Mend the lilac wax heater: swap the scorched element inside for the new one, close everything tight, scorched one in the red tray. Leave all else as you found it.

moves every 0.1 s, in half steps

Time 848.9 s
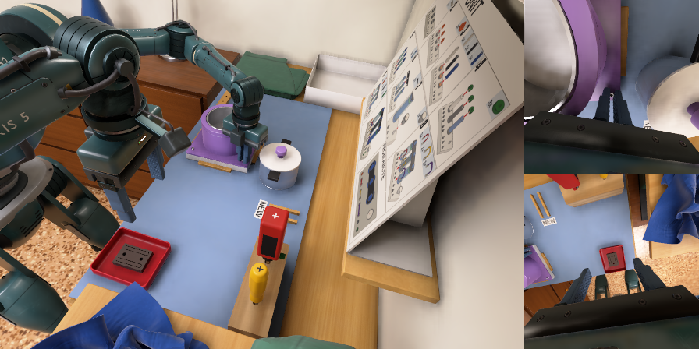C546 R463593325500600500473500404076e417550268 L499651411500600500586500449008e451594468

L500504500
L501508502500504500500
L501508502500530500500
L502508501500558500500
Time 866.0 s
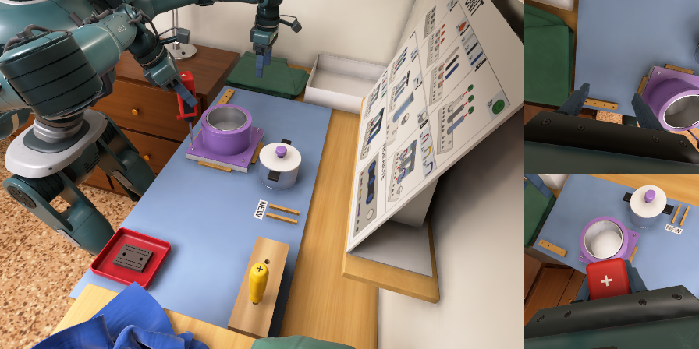C546 R465611421549585518534500406042e442551338 L510619483500600500472500404077e459580535

R500518500
R500518500
R502518501
hold
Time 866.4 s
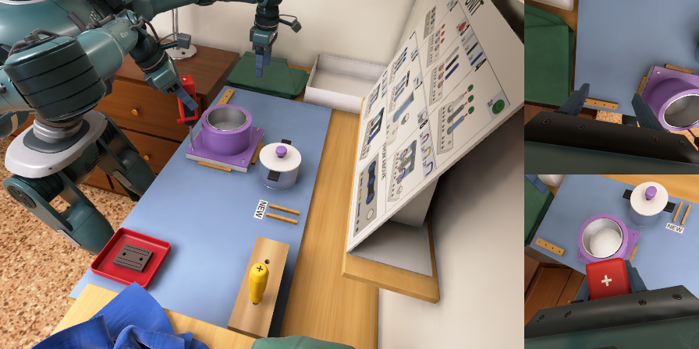C546 R465614421549586517534499406042e443552338 L510619483500600500472500404077e459580535

R504516501
hold
hold
hold
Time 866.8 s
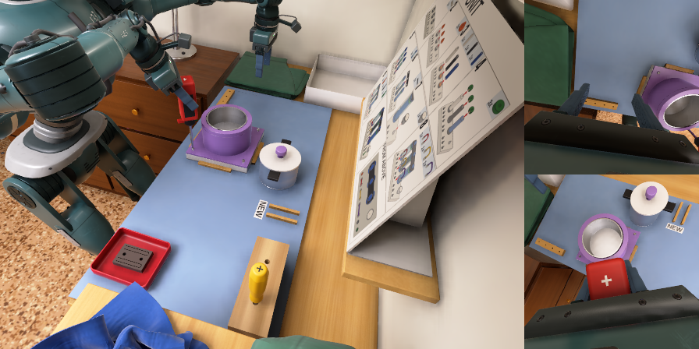C546 R465614421549586517534500406042e443552338 L510619483500600500472500404077e459580535

hold
hold
hold
R502516501
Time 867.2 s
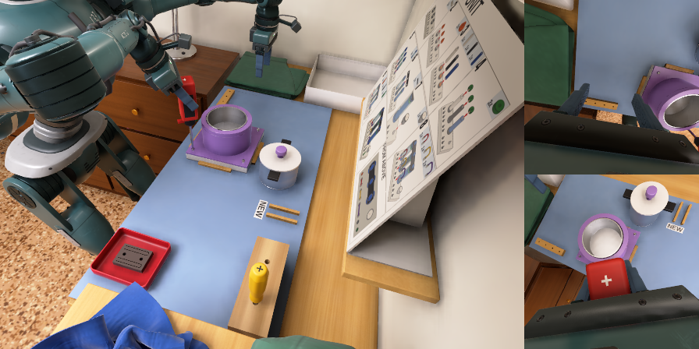C546 R465614421549586517534500406042e443552338 L510619483500600500472500404077e459580536

hold
hold
R504516499
hold
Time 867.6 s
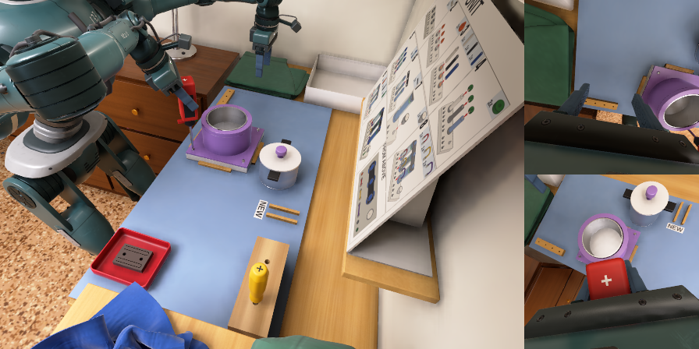C546 R465614421549586517534500406042e443552338 L510619483500600500472500404077e459580536

hold
R502516501
hold
hold
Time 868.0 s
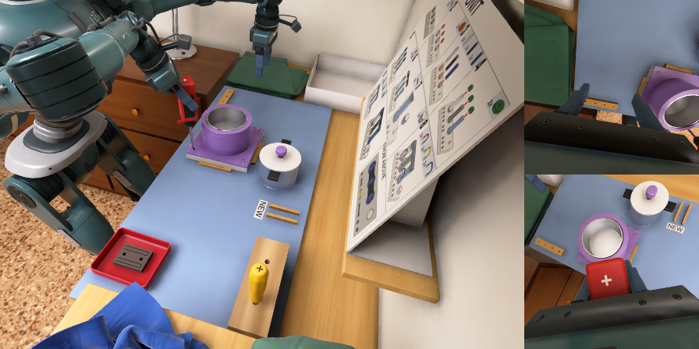C546 R465614421549586517534499406042e443553339 L510619483500600500472500404077e459580535

hold
hold
hold
R502514499
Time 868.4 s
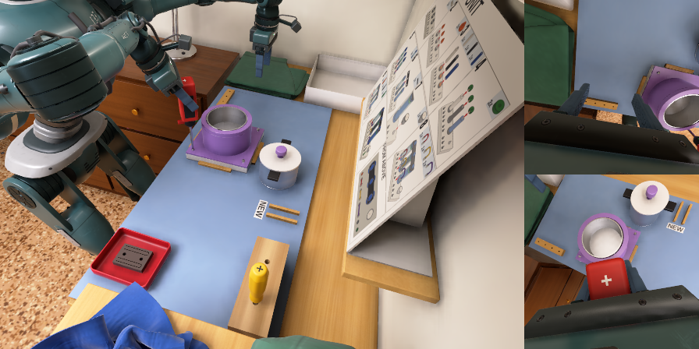C546 R465615421549586517534500406042e443553339 L510619483500600500472500404077e459580535

R502516499
hold
hold
R504516499
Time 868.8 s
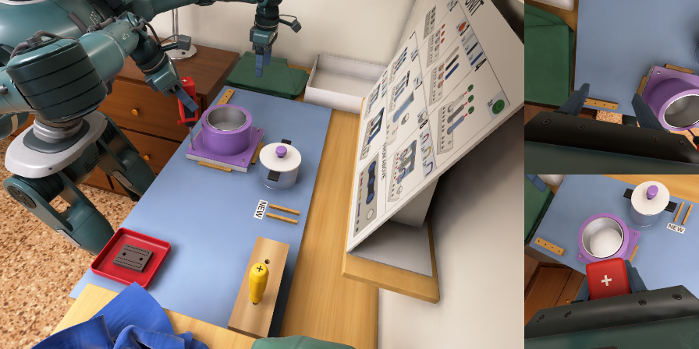C546 R465615421549585517534499406042e443553338 L510619483500600500472500404077e459580535

hold
hold
hold
hold
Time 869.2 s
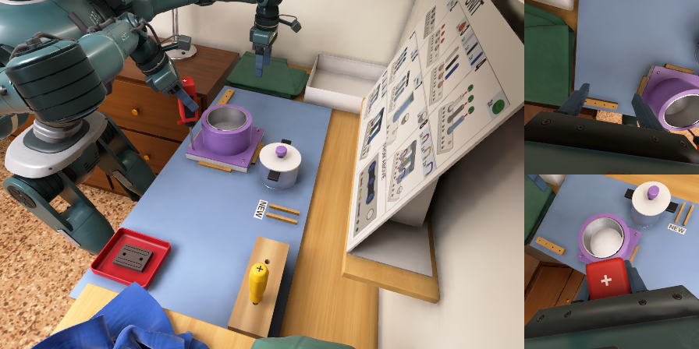C546 R465615421549585518535500406042e443553338 L510619483500600500472500404077e459580535

hold
hold
R502518499
hold
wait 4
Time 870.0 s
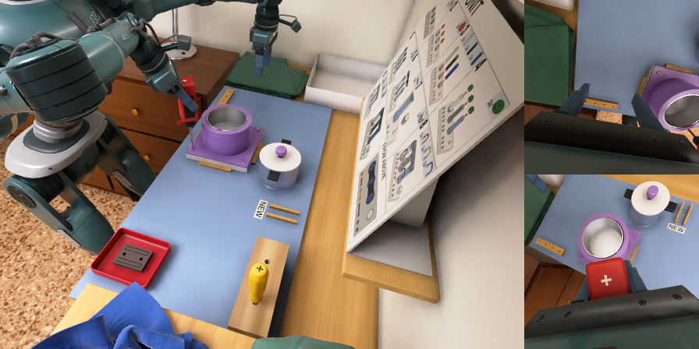C546 R465615421549585518535500406042e443553338 L510619483500600500472500404077e459580535

hold
R501508498e499496502
R499498498
R498494499500496500500
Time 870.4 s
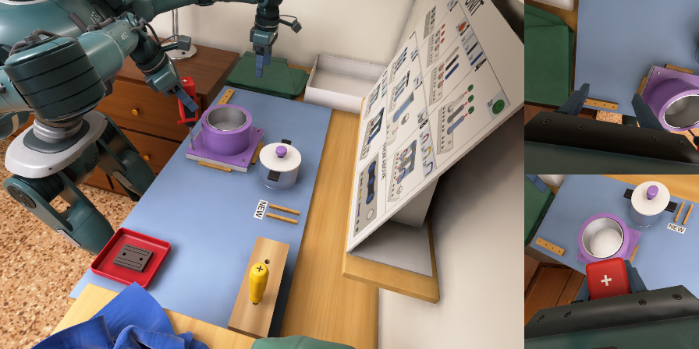C546 R465615421549585518534500406042e442552338 L510619483500600500472500404077e459580536

R498488499500490500500
R498472501500488500500
R498462507498490501500
R496468538500488500500
